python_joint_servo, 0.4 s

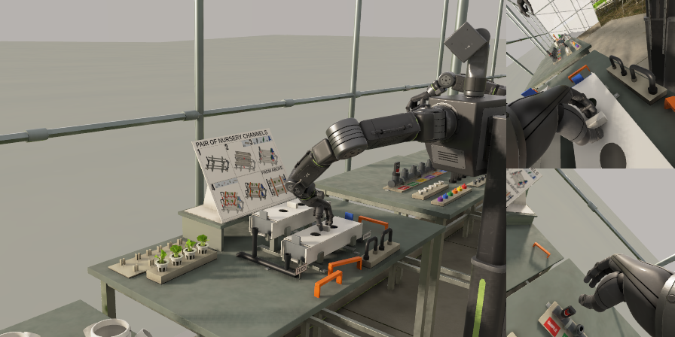R joints 116 82 -103 103 95 -57 2, 523 -379 1223, 13 5 -99, 93 34 14, 20, tips 12 23 105, 20 56 105, 5 56 105, -8 34 55, -18 33 49. L joints 85 85 -122 100 132 -53 -89, 327 363 928, -18 -6 -98, -18 98 -2, 26, tips 12 -20 105, 20 -58 105, 6 -59 105, -8 -35 53, -18 -34 47. Torso joints 836. Base. Camera -839 1624 1545, 75 -61 -24, -63 -78 2
right.servo_j([2.029, 1.432, -1.798, 1.802, 1.666, -0.990, 0.030])
right.gripper.move(0.020)
right.move_thumb(0.012, 0.023, 0.105)
right.move_index(0.020, 0.056, 0.105)
right.move_middle(0.005, 0.056, 0.105)
right.move_ring(-0.008, 0.034, 0.055)
right.move_little(-0.018, 0.033, 0.049)
left.servo_j([1.475, 1.476, -2.132, 1.737, 2.306, -0.932, -1.562])
left.gripper.move(0.026)
left.move_thumb(0.012, -0.020, 0.105)
left.move_index(0.020, -0.058, 0.105)
left.move_middle(0.006, -0.059, 0.105)
left.move_ring(-0.008, -0.035, 0.053)
left.move_little(-0.018, -0.034, 0.047)
torso.move(0.836)
base.move(0.000, 0.000, 0.000)

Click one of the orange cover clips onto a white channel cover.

right.servo_j([2.029, 1.431, -1.798, 1.800, 1.667, -0.989, 0.029])
right.gripper.move(0.019)
right.move_thumb(0.012, 0.024, 0.105)
right.move_middle(0.006, 0.056, 0.105)
right.move_ring(-0.009, 0.034, 0.055)
right.move_little(-0.018, 0.033, 0.050)
left.servo_j([1.569, 1.541, -2.024, 1.953, 2.158, -0.979, -1.272])
left.gripper.move(0.032)
left.move_thumb(0.012, -0.017, 0.105)
left.move_index(0.020, -0.061, 0.105)
left.move_middle(0.006, -0.061, 0.106)
left.move_ring(-0.008, -0.034, 0.054)
left.move_little(-0.018, -0.034, 0.048)
